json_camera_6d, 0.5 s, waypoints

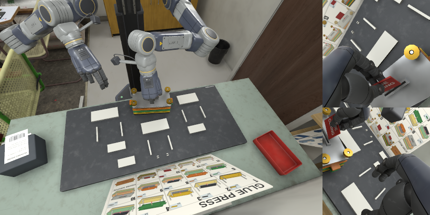R -247 -111 588, -5 54 84, 64 67 -39, 60, tips 15 9 124, 24 84 126, 6 85 125, -10 40 66, -21 39 59. L -44 -53 643, 11 17 98, -7 -98 18, 0, tips 14 -40 124, 24 -52 126, 6 -54 125, -10 -43 56, -22 -41 51. Base. Camera 654, 5 -53 -84
{"right": {"position": [-0.247, -0.111, 0.588], "rotation": [0.769, -0.517, 0.375, 0.637, 0.667, -0.387], "gripper": 0.060, "thumb": [0.015, 0.009, 0.124], "index": [0.024, 0.084, 0.126], "middle": [0.006, 0.085, 0.125], "ring": [-0.010, 0.040, 0.066], "little": [-0.021, 0.039, 0.059]}, "left": {"position": [-0.044, -0.053, 0.643], "rotation": [-0.992, 0.087, 0.096, -0.069, -0.982, 0.176], "gripper": 0.000, "thumb": [0.014, -0.040, 0.124], "index": [0.024, -0.052, 0.126], "middle": [0.006, -0.054, 0.125], "ring": [-0.010, -0.043, 0.056], "little": [-0.022, -0.041, 0.051]}, "base": [0.000, 0.000, 0.000]}

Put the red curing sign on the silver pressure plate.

{"right": {"position": [-0.247, -0.111, 0.588], "rotation": [0.769, -0.517, 0.375, 0.637, 0.667, -0.387], "gripper": 0.061, "thumb": [0.015, 0.009, 0.124], "index": [0.024, 0.084, 0.126], "middle": [0.006, 0.085, 0.125], "ring": [-0.010, 0.040, 0.066], "little": [-0.022, 0.040, 0.059]}, "left": {"position": [-0.047, -0.053, 0.651], "rotation": [-0.982, 0.176, 0.065, -0.159, -0.965, 0.207], "gripper": 0.000, "thumb": [0.017, -0.060, 0.116], "index": [0.021, -0.042, 0.122], "middle": [0.005, -0.046, 0.121], "ring": [-0.010, -0.043, 0.056], "little": [-0.021, -0.041, 0.051]}, "base": [0.000, 0.000, 0.000]}
